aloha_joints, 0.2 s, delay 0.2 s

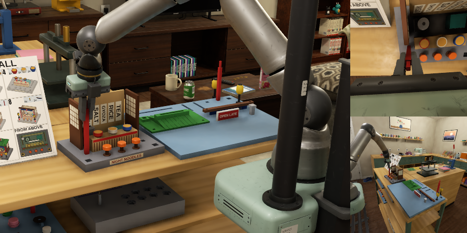R joints -30 36 18 91 -23 49 55, 490 385 141, 18 1 -98, 7 -100 0, 11. Torso joints 578. Base. Camera -898 950 701, 80 -49 -35, -51 -86 4
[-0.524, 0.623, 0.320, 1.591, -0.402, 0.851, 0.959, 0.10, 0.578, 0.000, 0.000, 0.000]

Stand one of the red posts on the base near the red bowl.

[-0.526, 0.626, 0.317, 1.600, -0.405, 0.840, 0.964, 0.00, 0.578, 0.000, 0.000, 0.000]
